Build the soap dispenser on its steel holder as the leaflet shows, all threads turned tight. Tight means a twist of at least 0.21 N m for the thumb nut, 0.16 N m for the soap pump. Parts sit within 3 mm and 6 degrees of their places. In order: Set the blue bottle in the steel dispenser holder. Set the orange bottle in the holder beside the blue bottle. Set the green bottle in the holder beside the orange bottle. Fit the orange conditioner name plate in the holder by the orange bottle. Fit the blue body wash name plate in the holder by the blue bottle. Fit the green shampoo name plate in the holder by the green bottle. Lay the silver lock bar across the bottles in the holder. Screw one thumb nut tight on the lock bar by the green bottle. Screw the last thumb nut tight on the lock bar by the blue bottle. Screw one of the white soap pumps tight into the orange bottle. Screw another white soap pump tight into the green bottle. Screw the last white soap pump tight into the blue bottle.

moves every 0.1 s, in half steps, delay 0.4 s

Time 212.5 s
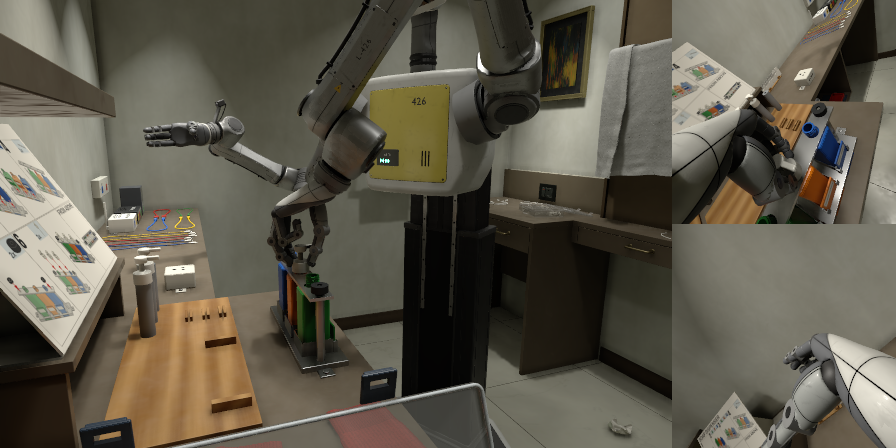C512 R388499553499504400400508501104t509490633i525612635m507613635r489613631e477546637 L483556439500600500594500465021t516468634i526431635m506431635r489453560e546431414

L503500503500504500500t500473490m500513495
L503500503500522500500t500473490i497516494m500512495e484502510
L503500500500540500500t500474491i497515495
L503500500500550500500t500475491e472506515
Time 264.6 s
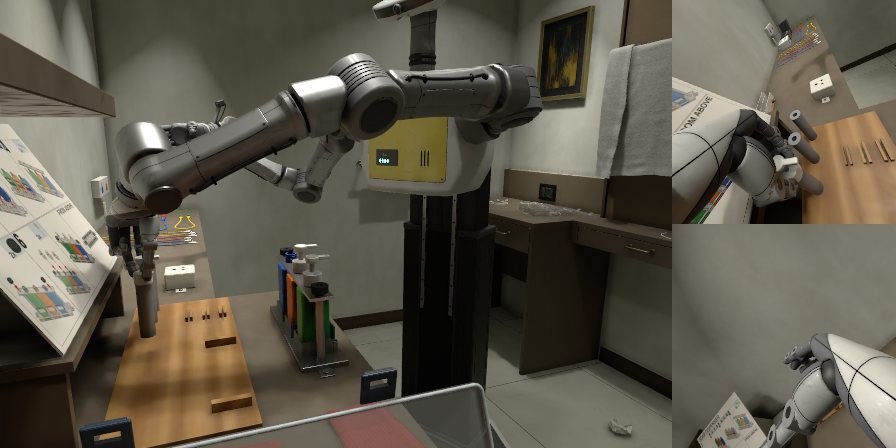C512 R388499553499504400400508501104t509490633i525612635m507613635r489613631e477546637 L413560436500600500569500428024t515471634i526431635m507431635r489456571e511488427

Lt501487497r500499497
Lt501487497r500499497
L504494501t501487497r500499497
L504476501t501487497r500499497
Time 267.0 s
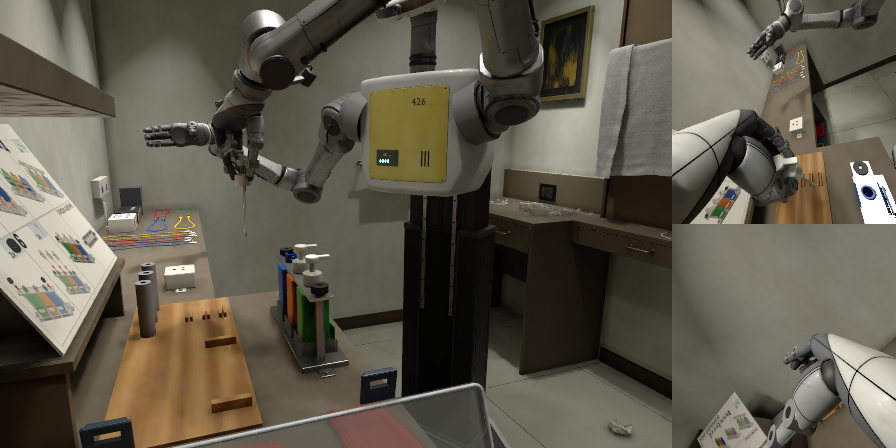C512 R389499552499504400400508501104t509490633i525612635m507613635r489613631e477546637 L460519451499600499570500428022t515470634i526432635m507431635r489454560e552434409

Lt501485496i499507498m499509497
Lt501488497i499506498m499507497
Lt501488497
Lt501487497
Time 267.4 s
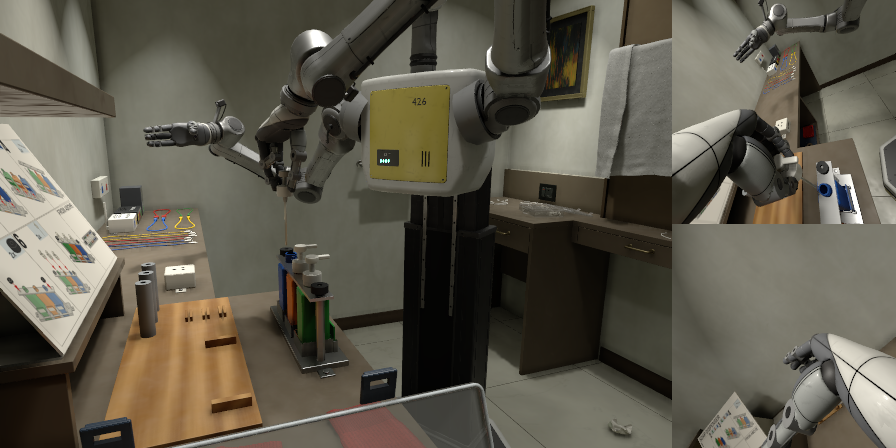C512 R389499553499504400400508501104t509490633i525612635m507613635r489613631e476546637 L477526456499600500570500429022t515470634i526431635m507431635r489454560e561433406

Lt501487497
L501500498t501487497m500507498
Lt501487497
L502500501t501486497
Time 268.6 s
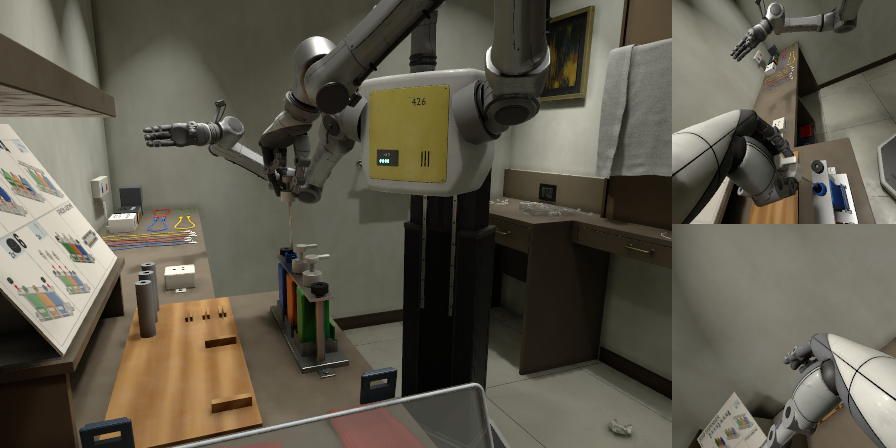C512 R388499553499504400400508501104t509490633i525612635m507613635r489613631e477546637 L477527456500600500570500428023t515470634i526431635m506431636r489454560e560433406

L506570502t500487497
L506566502t500487497
L504554501t500487497
L504534501t500487497
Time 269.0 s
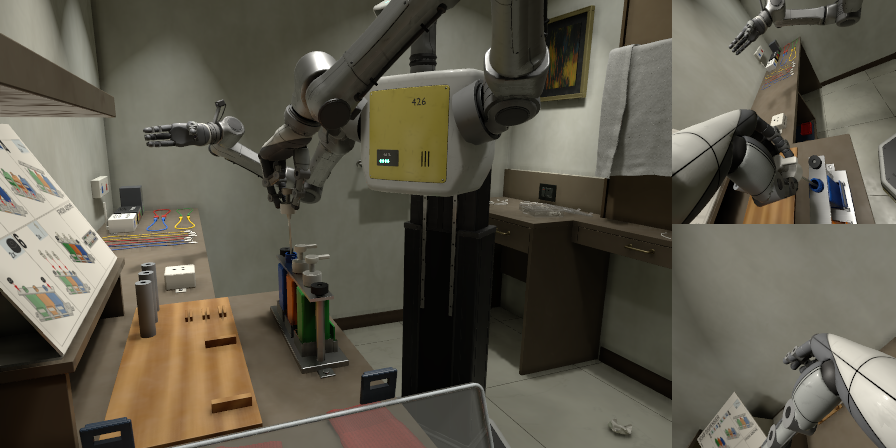C512 R388499553499504400400508501104t509490633i525612635m507613635r489613631e477546637 L477534456500600500572500430023t515470634i526431635m506431636r489454560e558437404

L504514501t500487496
Lt500487496
Lt500487497
Lt500487497
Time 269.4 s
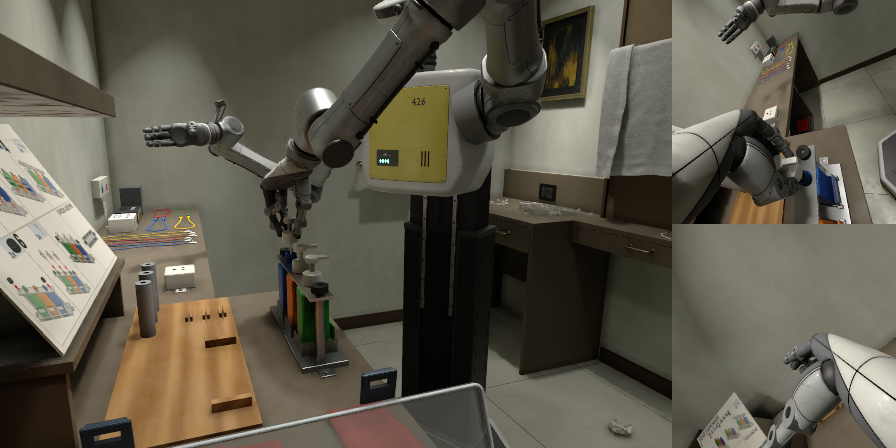C512 R388499552499504400400508501104t509490633i525612635m507613635r489613631e477546637 L477549456500600500572500430023t515470634i526431635m506431636r489454560e553447401

L500502500t500487497
L500510500500502500500t500487497
L502516501t500487497
L502518501t500487497
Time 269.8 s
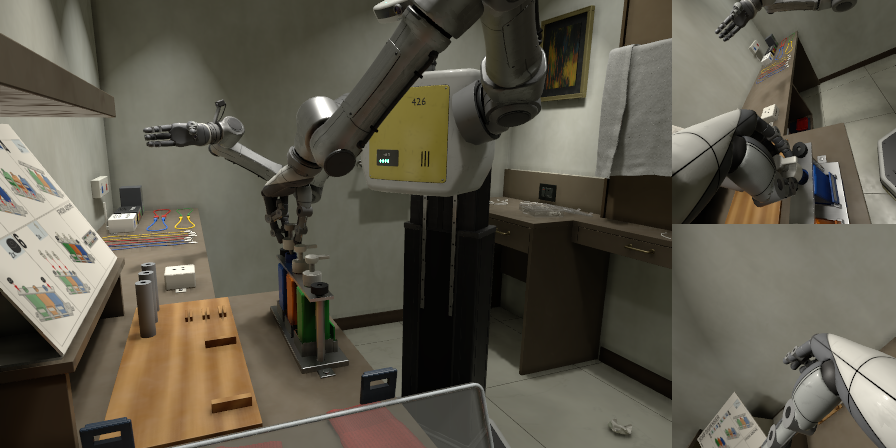C512 R389499553499504400400508501104t509490633i525612635m507613635r489613631e477546637 L477550456500600500572500430023t515470634i526431635m506431636r489454560e552448401

L503512500t500487497
L504506501t500487497i499505499
Lt500486496
Lt500487497
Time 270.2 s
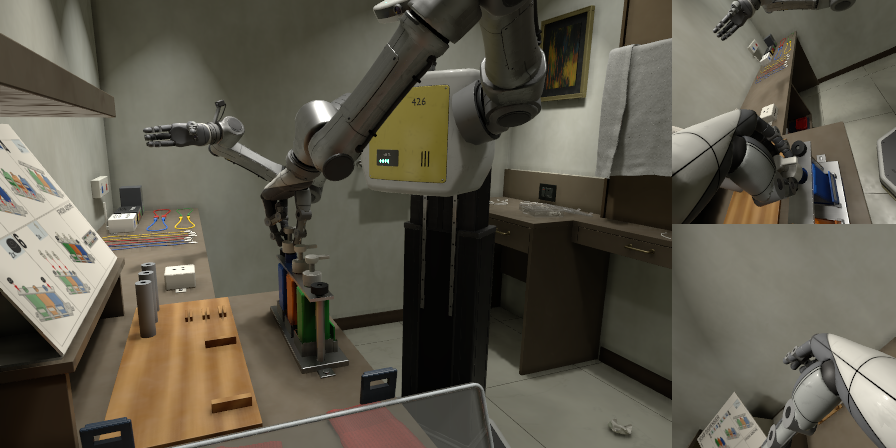C512 R388499553499504400400508501104t509490633i525612635m507613635r489613631e477546637 L477552456500600500571500430023t515470634i526431635m506431636r489454560e552449401

Lt500487497
Lt500484495i498508498m500509496
L503502500t500483495
L503504500t501482495i499509498m500511496
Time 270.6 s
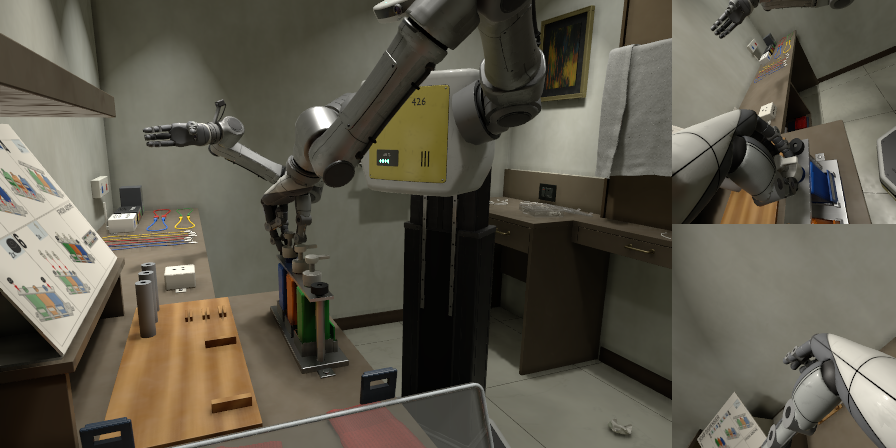C512 R388499553499504400400508501104t509490633i525612635m507613635r489613631e477546637 L477554456500600500571500430023t515470634i526431635m506431636r489454560e551451401

L503504500t501482495
L502500501502524501500t501482495
L502502501500568500500t501481494i498509497
L501502498500600500500t501480494
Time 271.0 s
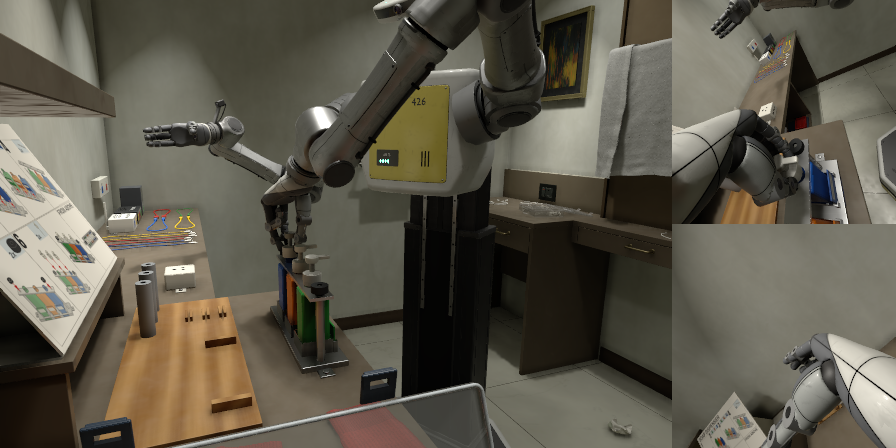C512 R388499553499504400400508501104t509490633i525612635m507613635r489613631e477546637 L477554456500600500571500430023t515470634i525431636m507431635r489454560e551451401

L501502498500610500500t501479494i498509497m499511496
L503502500500612500500t501478493
L503502500500614500500t501479493
L502500501500614500500t501479494
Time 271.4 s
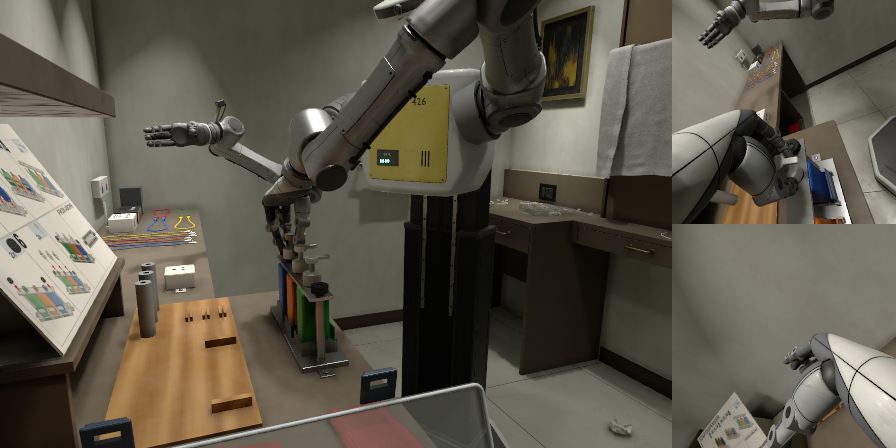C512 R389499553499504400400508501104t509490633i525612635m507613635r489613631e477546637 L477555456500600500547500412022t515470634i526432636m507432635r489454560e549460399

L502500501498614499500t501479494
L502502501498614499500t501479494m500512495
L502500501497614500500t501480494e422492575
L503500500497614500500t501480494m500511495
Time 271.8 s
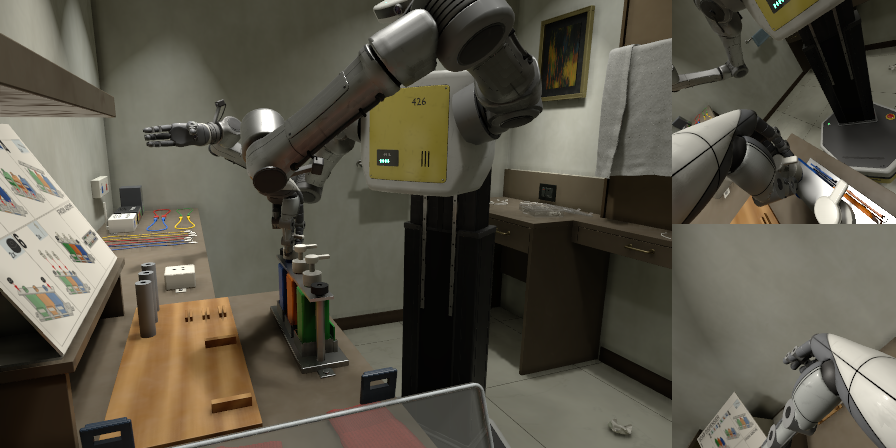C512 R388499553499504400400508501104t509490633i525612635m507613635r489613631e477546637 L477555456499600501470500405022t515470634i526431636m506431636r489454560e535468405

L503500500497612500500t500480494
L503500500497612500500t500481494
L501500498497614500500t500480494m500511496
L501500498497614500500t500479494e472458555
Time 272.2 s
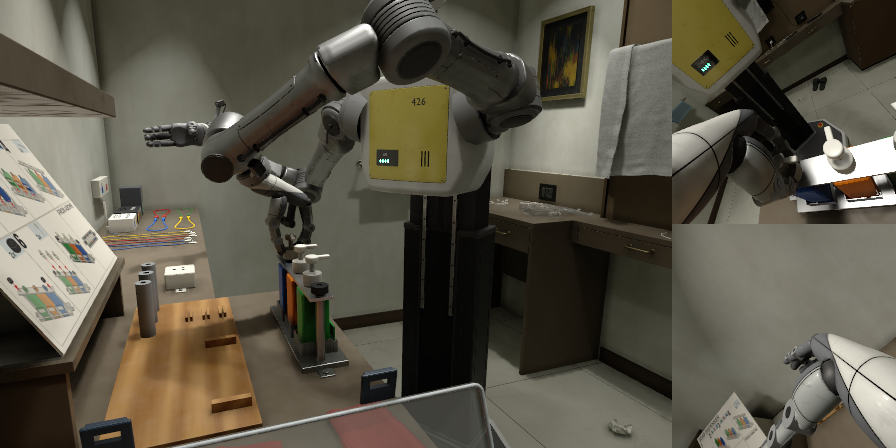C512 R388499553499504400400508501104t509490633i525612635m507613635r489613631e477546637 L477555456499600501415500447022t515470634i526431636m506431636r489454560e523468415

L501500498497614500500t501479494
L503500500497614500500t500479493m500512495
L501500498497614500500t500479493
L501500498499612502500t500479494
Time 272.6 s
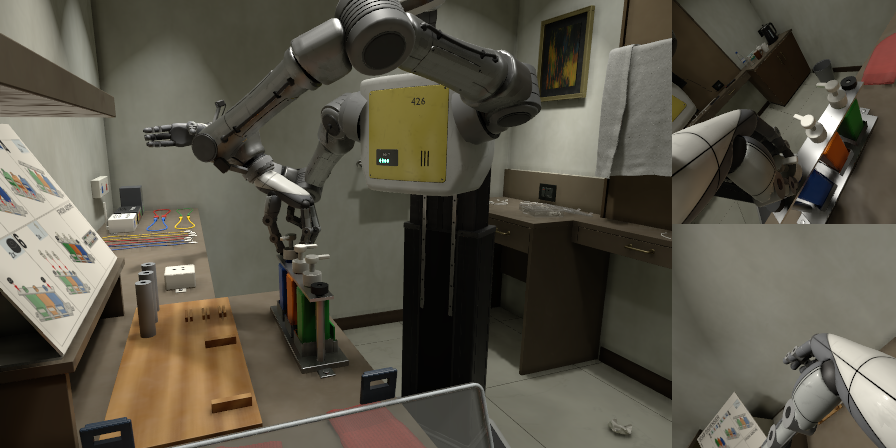C512 R388499553499504400400508501104t509490633i525612635m507613635r489613631e477546637 L477555456499600501403499524022t515470634i526432635m506431635r489454560e514463426

L501500498499612502500t500478493
L501500498500610500500t501477493i499510497e525456495
L501500498500610500500t501477493
L501500498499610502500t501477493
